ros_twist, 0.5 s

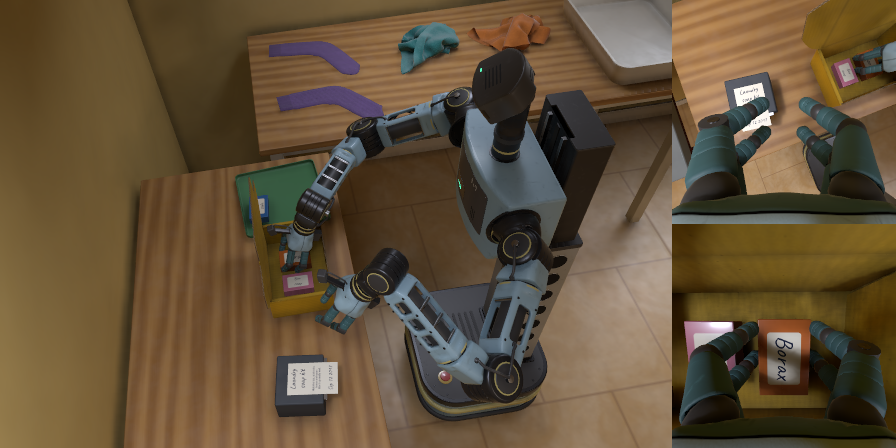R 581 -40 26, 37 0 -93, 1 -100 0, 50, tips 19 -33 131, 19 34 131, -19 33 131, -19 -33 131. L 500 272 247, 50 -19 -85, -36 -93 0, 30, tips 19 23 131, 19 -23 131, -19 -23 131, -19 23 131. Base. Camera 521 911 1346, -5 -62 -78, -99 14 -5

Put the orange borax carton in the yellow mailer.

right_twist: {linear: {x: -0.006, y: -0.002, z: 0.092}, angular: {x: 0.00, y: 0.00, z: 0.00}}
right_gripper: {position: 0.062}
right_thumb: {thumb_x: 0.000, thumb_y: -0.032, thumb_z: 0.003}
right_index: {index_x: 0.000, index_y: 0.041, index_z: 0.005}
right_middle: {middle_x: 0.000, middle_y: 0.044, middle_z: 0.005}
right_ring: {ring_x: 0.000, ring_y: -0.042, ring_z: 0.005}
left_twist: {linear: {x: 0.000, y: 0.000, z: 0.000}, angular: {x: 0.00, y: 0.00, z: 0.00}}
left_gripper: {position: 0.030}
left_thumb: {thumb_x: 0.000, thumb_y: 0.000, thumb_z: 0.000}
left_index: {index_x: 0.000, index_y: 0.000, index_z: 0.000}
left_middle: {middle_x: 0.000, middle_y: 0.000, middle_z: 0.000}
left_ring: {ring_x: 0.000, ring_y: 0.000, ring_z: 0.000}
cmd_vel: {linear: {x: 0.000, y: 0.000}, angular: {z: 0.000}}
